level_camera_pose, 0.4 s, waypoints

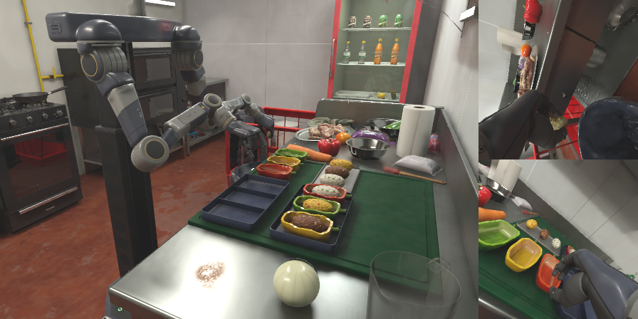R 58 376 1063, 27 95 -14, 85 -31 -42, 18, tips 15 30 124, 24 63 125, 6 63 125, -10 40 66, -21 39 60. L 162 492 1721, 28 85 44, -81 -4 59, 9, tips 15 -30 124, 16 -64 125, 6 -45 63, -10 -43 56, -22 -42 50. Base. Camera 1350, 0 35 94, 100 1 0
R514594516527595486585469458018t500500500i500500500m500500500r500500500l500500500 L540623680528585544419496559009t500500500i500500500m500500500r500500500l500500500 B500500500

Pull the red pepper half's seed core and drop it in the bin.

L540636699526583550412499548000t501487496i502513496r500501501
